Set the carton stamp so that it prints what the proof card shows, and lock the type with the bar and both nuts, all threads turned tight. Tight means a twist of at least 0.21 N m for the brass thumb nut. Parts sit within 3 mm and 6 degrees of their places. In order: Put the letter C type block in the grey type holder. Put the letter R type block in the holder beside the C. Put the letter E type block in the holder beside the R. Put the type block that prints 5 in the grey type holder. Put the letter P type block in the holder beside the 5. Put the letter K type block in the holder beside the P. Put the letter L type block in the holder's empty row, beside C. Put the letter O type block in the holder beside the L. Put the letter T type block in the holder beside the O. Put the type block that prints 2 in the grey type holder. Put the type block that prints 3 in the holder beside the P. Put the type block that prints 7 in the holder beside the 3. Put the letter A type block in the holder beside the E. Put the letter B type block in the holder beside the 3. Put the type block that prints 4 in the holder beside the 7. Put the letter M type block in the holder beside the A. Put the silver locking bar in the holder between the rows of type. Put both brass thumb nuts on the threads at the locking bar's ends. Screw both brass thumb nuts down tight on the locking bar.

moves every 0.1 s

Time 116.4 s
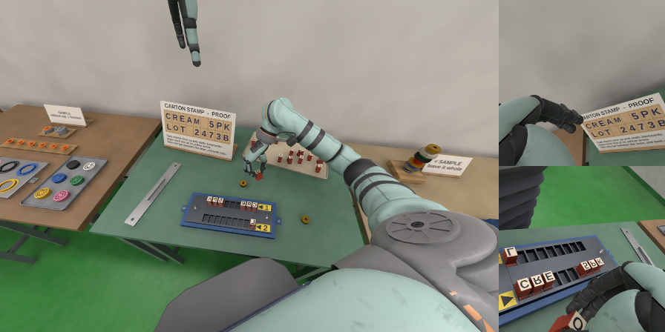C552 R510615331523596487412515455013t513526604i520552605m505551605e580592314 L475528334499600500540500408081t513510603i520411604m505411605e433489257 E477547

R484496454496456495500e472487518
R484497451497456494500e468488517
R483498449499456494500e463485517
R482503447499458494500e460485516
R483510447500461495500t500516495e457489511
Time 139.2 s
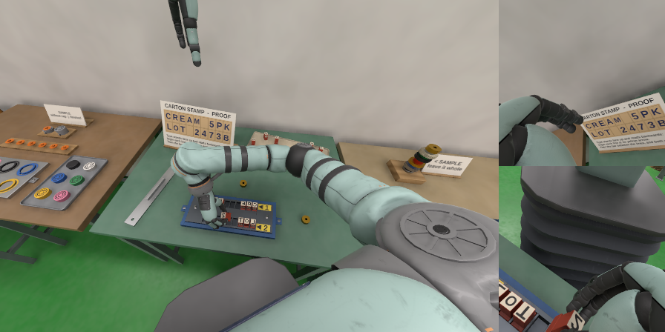C552 R485624298536592518496521402013t513526604i520552605m506552605e538586321 L475528334500600500540500408081t513510603i520411604m505411605e434489257 E477547

R500502499499499501500
R501509500497498503500
R502512501496498504500
R503511501
R502508501
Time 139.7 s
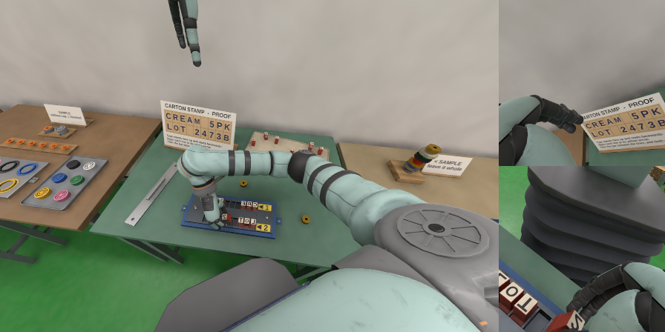C552 R485629299531594515497517401013t513526604i520552605m506552605e541590319 L475528334500600500540500408081t513510603i520411604m505411605e434489257 E477547

R501505500
R499503498
R497501497
R497500497
R497499497t502515495i499494498m499491496
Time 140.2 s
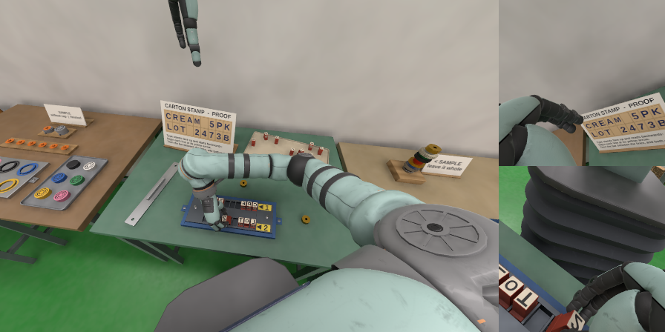C552 R485631299531594515497517401013t513526604i520552605m506552605e540592318 L475528334500600500540500408081t513510603i520411604m505411605e434489257 E477547

R499499498499500504500
R503500501495502512500
R507501502492503518500e529528484
R509502502491502520500e531531479
R509503503492501518500e526526479
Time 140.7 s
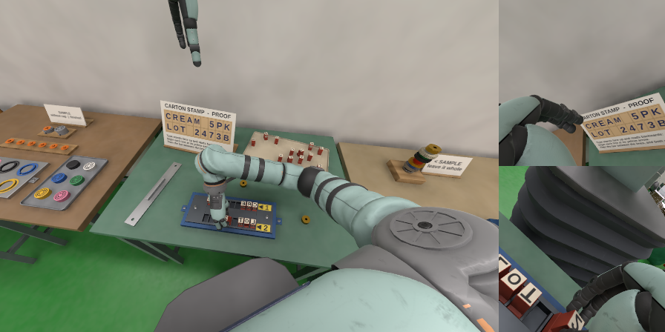C552 R486632299509599505492505400013t514526604i520552605m505551605e551602312 L475528334500600500540500408081t513510603i520411604m505411605e433489257 E477547

R507504502493501514500
R504503501496501508500
R501502500498500503500
hold
hold
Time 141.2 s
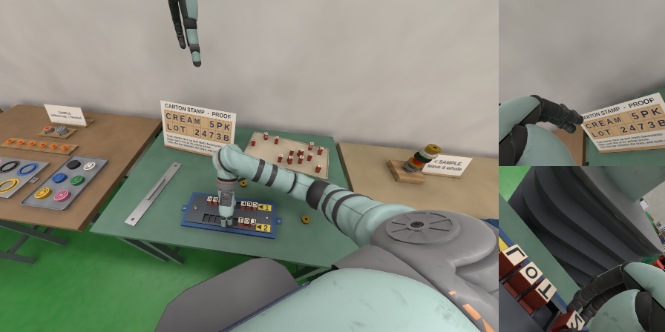C552 R488634300495600497491496400013t514526604i520552605m505551605e556608307 L475528334500600500540500408081t513510603i520411604m505411605e434489257 E477547

R500499499
hold
hold
hold
hold
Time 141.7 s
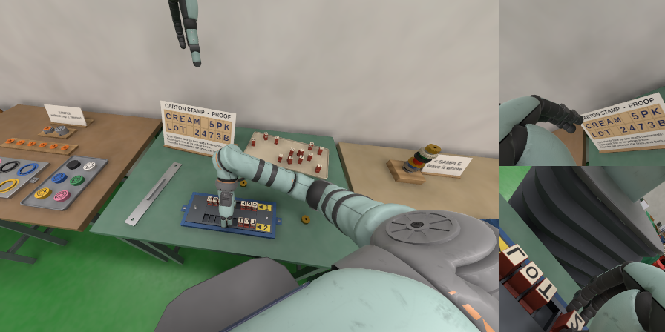C552 R488634300495600497491497400013t514526604i520552605m505551605e556608307 L475528334500600500540500408081t513510603i520411604m505411605e434489257 E477547

R500499499
R500500499t500515495
hold
hold
R500499500t500511497i499495499m500494498
